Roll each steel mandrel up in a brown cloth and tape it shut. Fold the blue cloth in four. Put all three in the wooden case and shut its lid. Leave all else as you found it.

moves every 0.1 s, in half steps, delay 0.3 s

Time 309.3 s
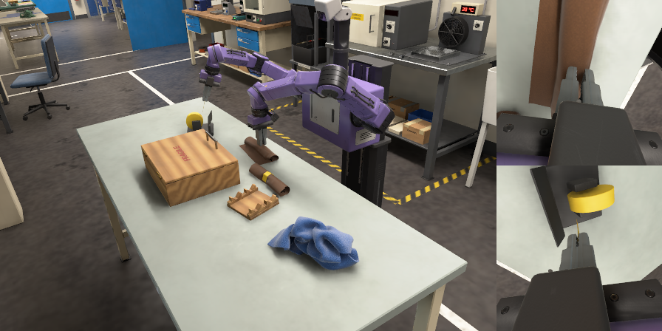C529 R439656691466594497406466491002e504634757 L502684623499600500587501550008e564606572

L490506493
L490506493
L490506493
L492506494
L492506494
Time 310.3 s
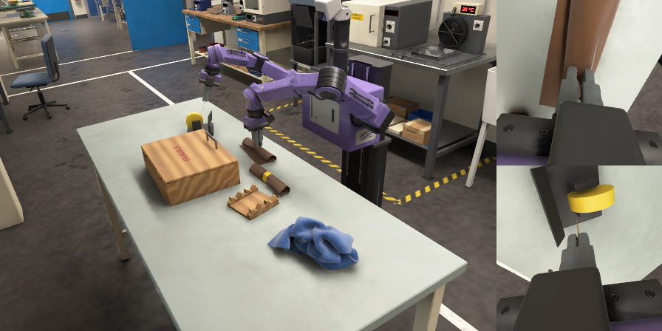C529 R439656691466594497406466491002e504634757 L498684621500600500587500550008e562607572

L490506495
L492506494
L495506495
hold
hold
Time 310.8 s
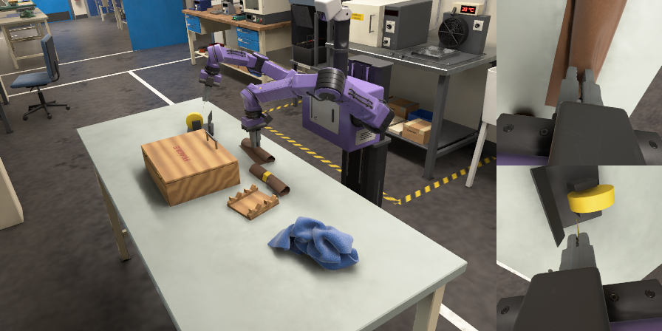C529 R439656691466594497406466491002e504634757 L495684620500600500587500550008e561608572

hold
L500496500500498500500
L502490501
L515486508
L527486515
L533492520e513490496
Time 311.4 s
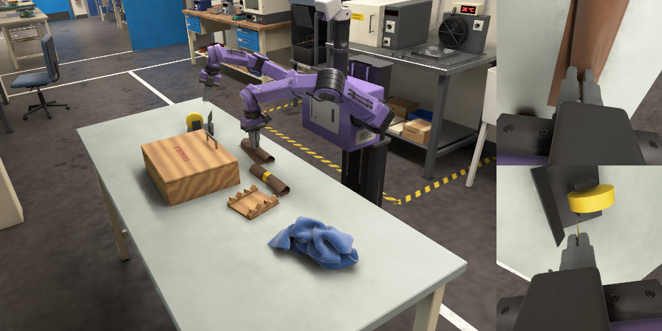C529 R439656691466594497406466491002e504634757 L495684619500600500586500550008e561608573

L532498518
L525504514
L519508509
L512512507
L507514504
